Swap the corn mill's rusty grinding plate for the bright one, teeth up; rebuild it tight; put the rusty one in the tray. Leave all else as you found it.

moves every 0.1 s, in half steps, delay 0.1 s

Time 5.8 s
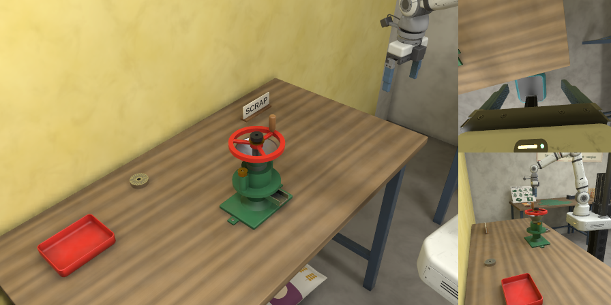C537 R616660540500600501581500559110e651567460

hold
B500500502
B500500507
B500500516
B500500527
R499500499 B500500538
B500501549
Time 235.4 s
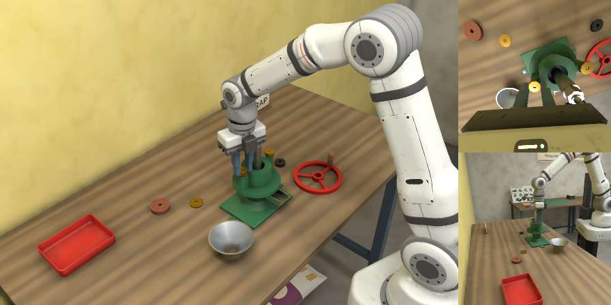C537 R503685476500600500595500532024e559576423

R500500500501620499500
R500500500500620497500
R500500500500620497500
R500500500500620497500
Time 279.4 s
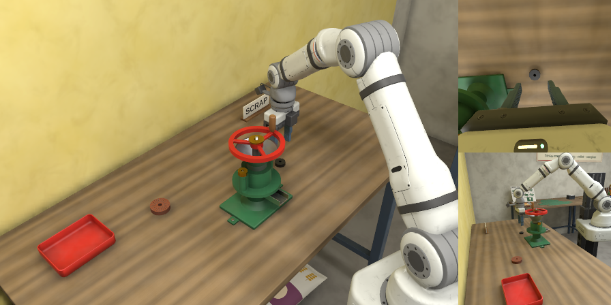C537 R533705529500600500567500574055e563596458

R500514500
R500506500
R500500500
hold
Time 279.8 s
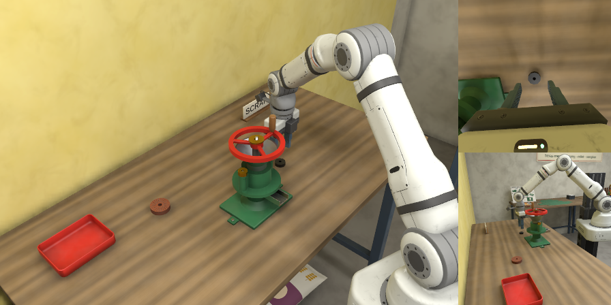C537 R533709529500600500567500574055e563597459

hold
hold
R499514499
R499530499
R499546499
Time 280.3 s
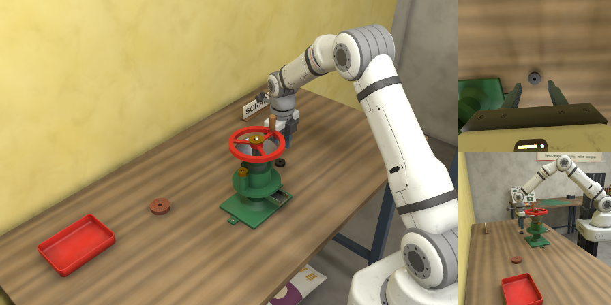C537 R533711528500600500567500574055e562598460

R500552500
R501546499
R500532500
R500516500
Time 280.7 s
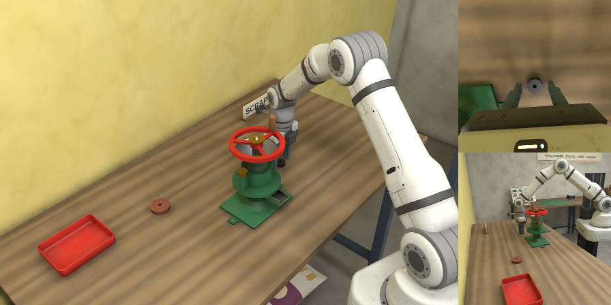C537 R533720528500600500567500574055e561603463

hold
hold
R500498500500500500460
R500500500500500500460
R500500500500500500460
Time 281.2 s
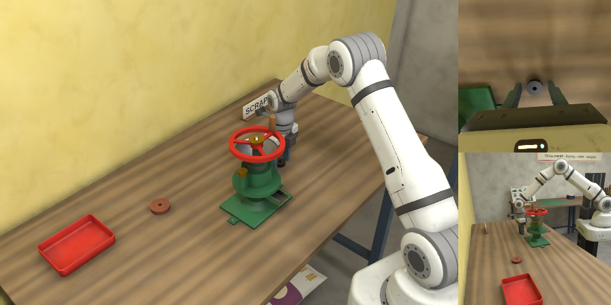C537 R533721528500600500567500574053e561603463

R500500500500500500460
R500498500500500500461
hold
hold
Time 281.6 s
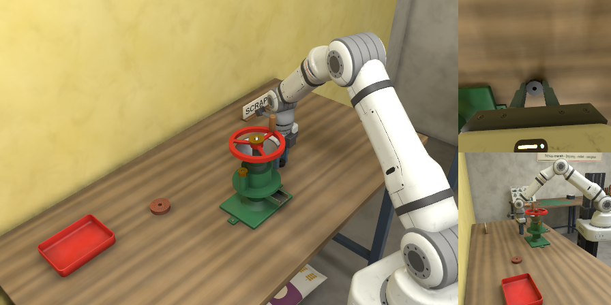C537 R533721529500600500567500574032e561603463

R500500500
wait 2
R500484500
R500464500
R500434500500492500500
R499412499500480500500
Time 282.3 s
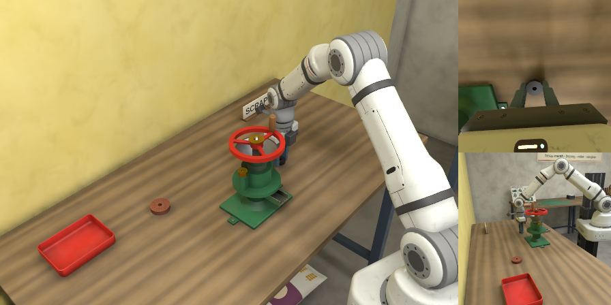C537 R533716529500600500567500574032e562600461

R496388496500454500500
R495378491500428500500
R493382487499406501500
R493392484499396501500
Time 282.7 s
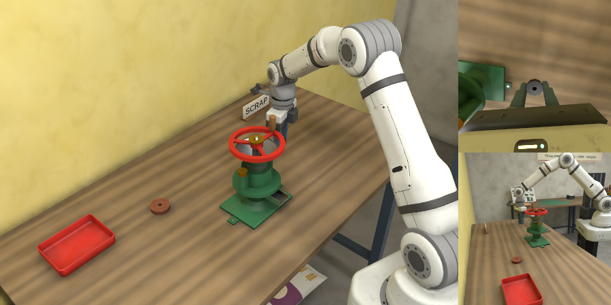C537 R532694527500600500535499594032e565590452

R490398481499390501500
R488400476500388500500
R484402469500388500500
R481406463499388501500
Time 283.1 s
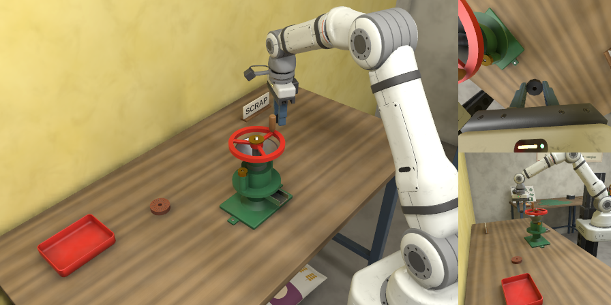C537 R530673523500600500460500592032e567583443

R475412451499388501500
R473420443499388501500
R467434429500388500500
R462450420500390500500
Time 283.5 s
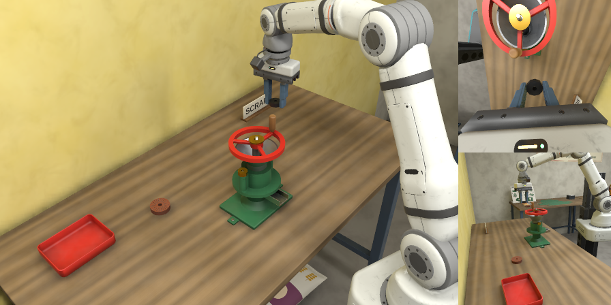C537 R524654510500600500404500527032e569576432

R458474413499398501500
R458496410499410501500
R461520416499432501500
R466536427500454500500
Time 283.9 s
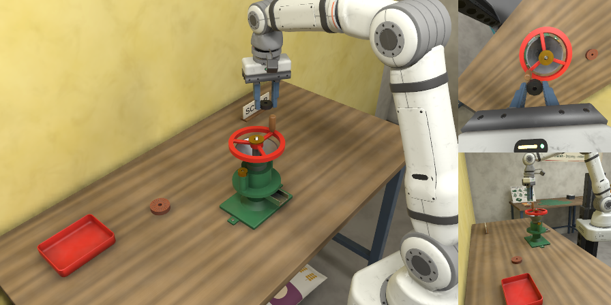C537 R517652495500600500405500469032e570572421

R477544453499476499500
R488542476499490501500
R495534491499498501500
R499524496
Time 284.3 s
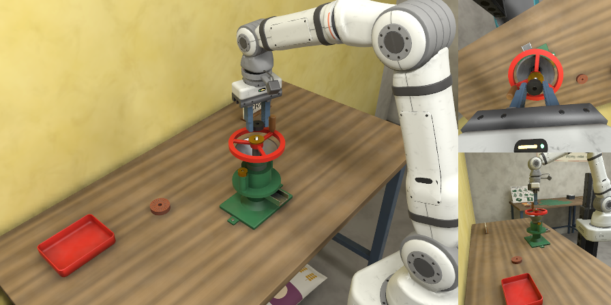C537 R513660486500600500411500455032e569571419

R499512499
hold
R501500501
hold
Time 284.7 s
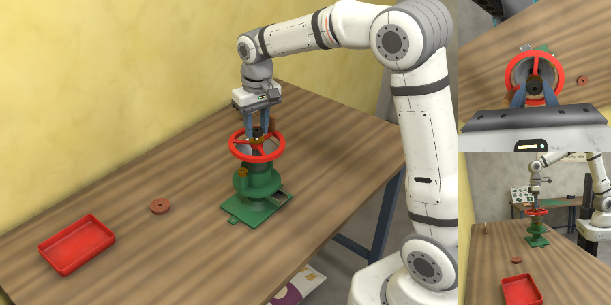C537 R512662486500600500411500455032e568572420

hold
R500502500
R500504500
R500508500
R499512501
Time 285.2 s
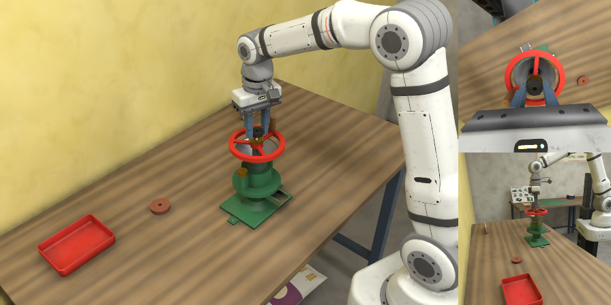C537 R512663486500600500411500455032e568572420

R499512501
R500510500
hold
hold
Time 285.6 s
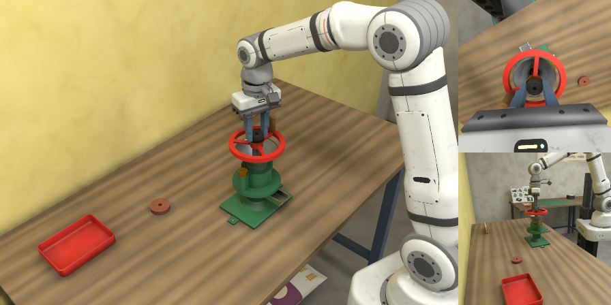C537 R512665486500600500411500455032e568572420

R500502500500546500500
R500502500501592499500
R500502500501616499500
R500502500501618499500
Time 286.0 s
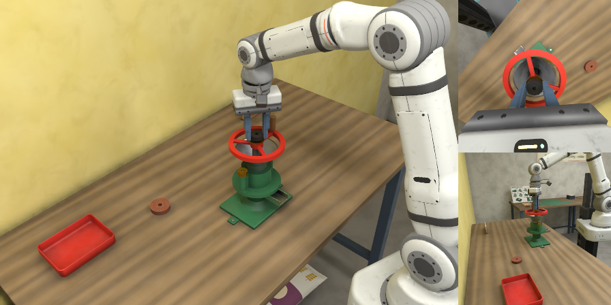C537 R512665486500600500400500503032e568572420

R500502500500620497500
R500502500500620497500
R500502500500618497500
R500502500499618499500
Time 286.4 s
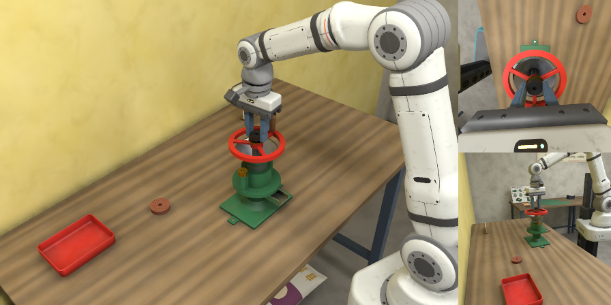C537 R512665486500600500435500576032e568572420

R500502500500620500500
R500500500500620500500
R500500500500618497500
R499500501500618497500
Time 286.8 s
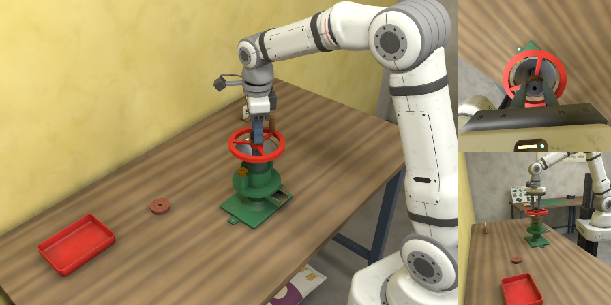C537 R512665486500600500513500599032e568572420

R499500501501620499500
R499500501503620500500
R499500501501618499500
R500500503501618499500
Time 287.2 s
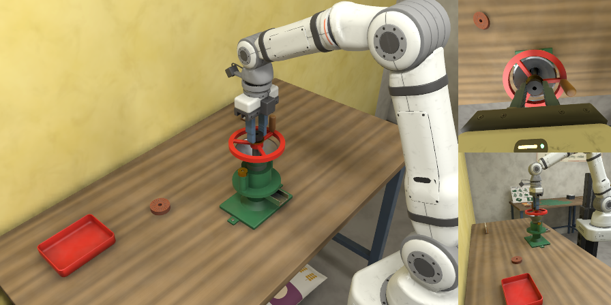C537 R512665486500600500582500557032e568572420

R500500503501620499500
R500500503501620499500
R500500503501618499500
R500500503501618496500
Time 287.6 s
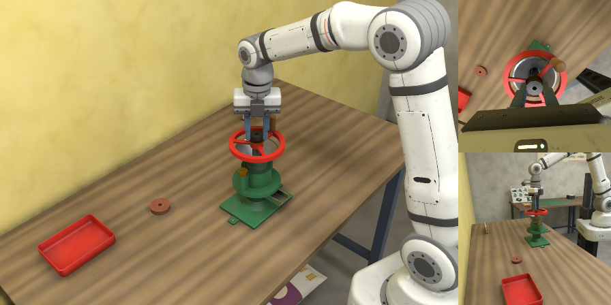C537 R512665486499600500598501478032e568572420

R501500501500618497500
R501500501500620497500
R501500501500620497500
R501500501500618497500
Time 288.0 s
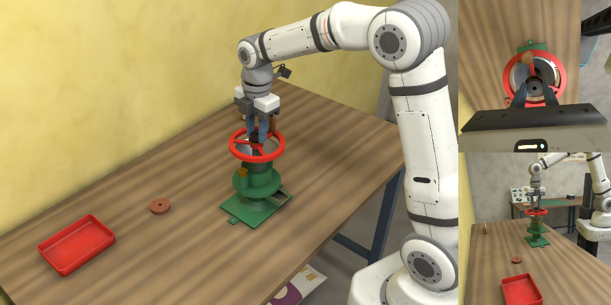C537 R512665486500600500549500413032e568572420

R501500501501618499500
R501500501501618499500
R501500501501620499500
R501500501501612499500
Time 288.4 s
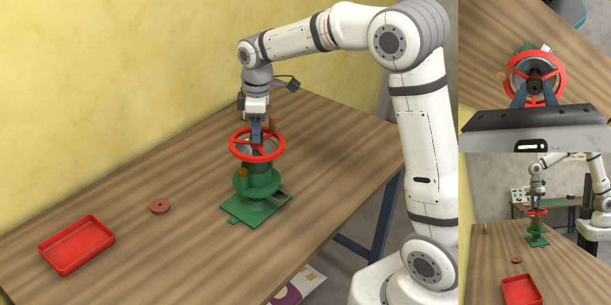C537 R512665486500600500469500405032e568572420

R501500501501572499500
R501500501501530499500
hold
hold
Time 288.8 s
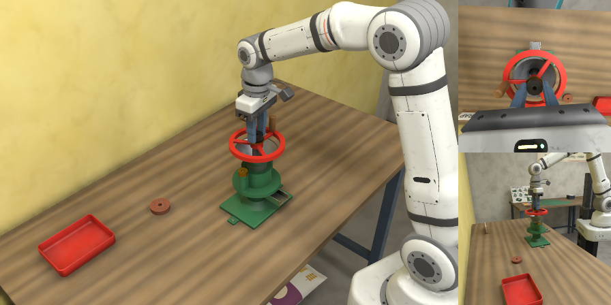C537 R512665486500600500440500420032e568572420

R501500501500500500510
hold
hold
hold
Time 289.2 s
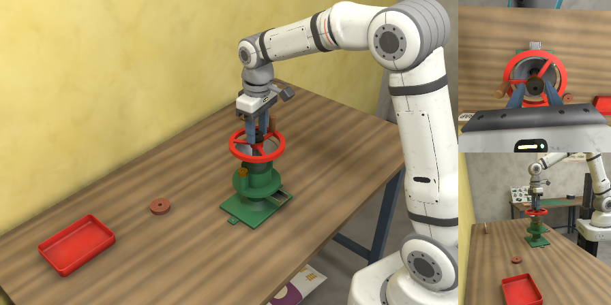C537 R512665486499600500440500420042e568572420

R499500499501492499500
R500500500500452500500
R500500500500410500500
R500498500499386501500
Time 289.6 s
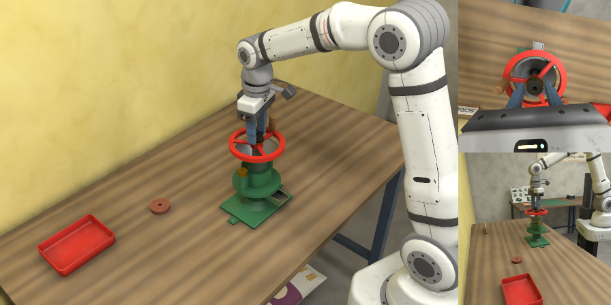C537 R512666486500600500467500405042e568572420

R499498499499382501500
R500500500499380501500
R500500500500380500500
R500500500500380500500
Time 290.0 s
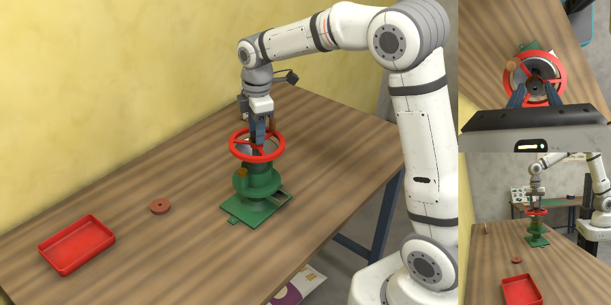C537 R512665486500600500548500412042e568572420

R500500500499380501500
R501500499499380501500
R500500500499382501500
R500498500500382500500
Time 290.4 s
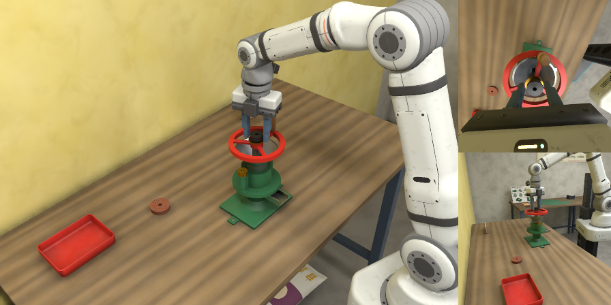C537 R512665486500600500597500477042e568572420

R500500500500380500500
R500500500499380501500
R500500500499380501500
R500500500499380501500
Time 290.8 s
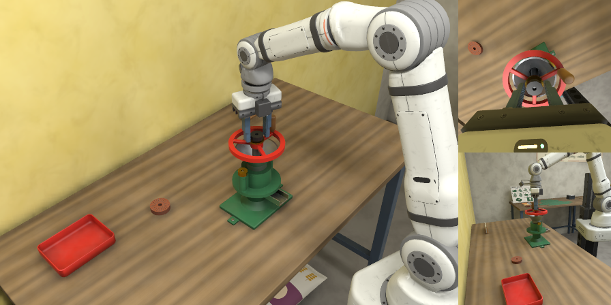C537 R512665486500600500582500557042e568572421

R500500500500380500500
R500500500500382500500
R500500500499382501500
R500500500499380501500
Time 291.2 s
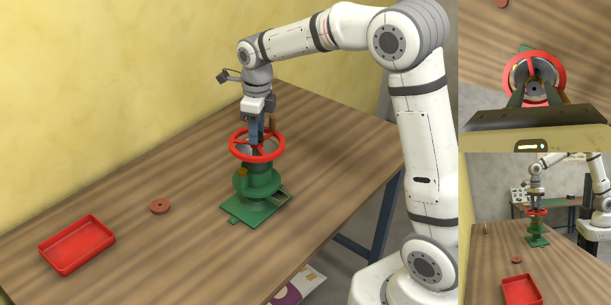C537 R512666486500600500513500599042e568572421

R500500500499380501500
R500498500500380500500
R500498500499380501500
R500500500500380503500
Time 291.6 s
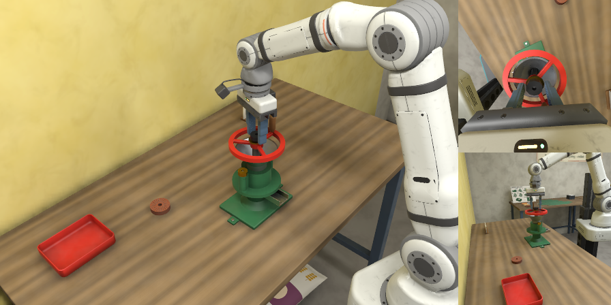C537 R512665486500600500435501576042e567572421

R500500500500388503500
R500500500500428500500
R500500500500470500500
hold
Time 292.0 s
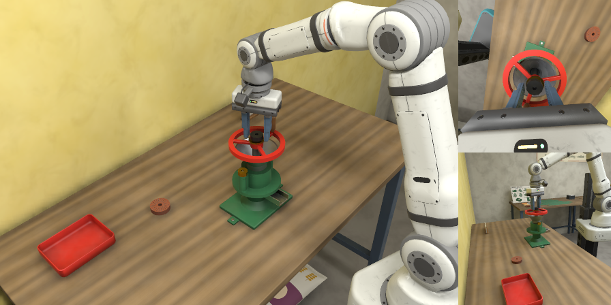C537 R512666486500600500405500532042e568572421

R500498500500500500460
R500498500500502500460
R500500500500502500460
R501500499500500500465
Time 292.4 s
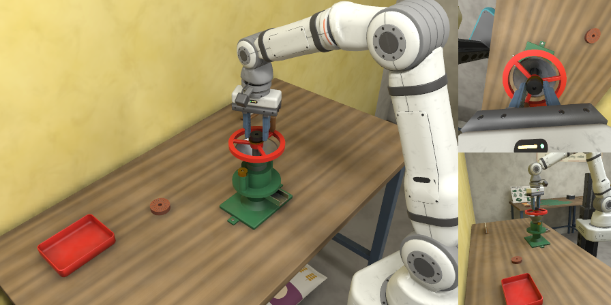C537 R512665486500600500405500533032e568572420

hold
hold
R500500500500508500500
R500500500500546500500
R500500500501590499500
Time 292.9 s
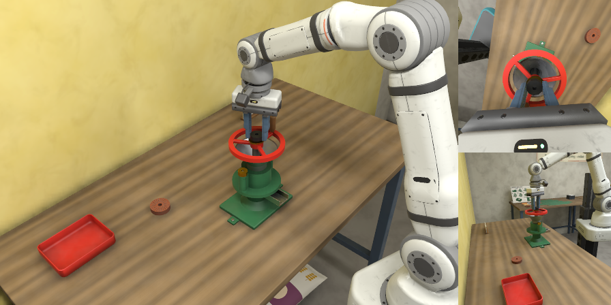C537 R512665486500600500407500536032e568572420

R500500500501614499500
R500500500501618499500
R500500500500620500500
R500500500501620499500
